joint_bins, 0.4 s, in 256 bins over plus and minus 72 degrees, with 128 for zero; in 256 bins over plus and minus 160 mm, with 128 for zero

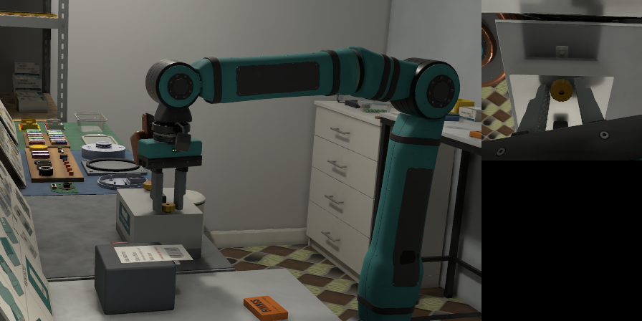R joints -11 -11 105 0 85 80, 539 92 105, 0 0 -100, 93 36 0, 33. Base. Camera 708 1407 465, -22 -95 -20, -98 21 6

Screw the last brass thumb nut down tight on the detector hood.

128 128 128 128 128 43 76 128 128 128
